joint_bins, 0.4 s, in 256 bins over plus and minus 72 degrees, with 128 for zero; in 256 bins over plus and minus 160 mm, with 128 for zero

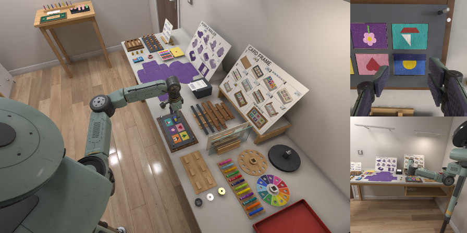R joints -39 98 86 90 -99 -94 -10, 774 -71 56, 1 -1 -100, 68 73 -1, 59. Torso joints 616. Base. Camera 140 -405 920, 56 30 -77, 43 -90 -4

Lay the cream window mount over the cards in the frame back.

138 136 121 129 120 122 115 112 129 128 128 128
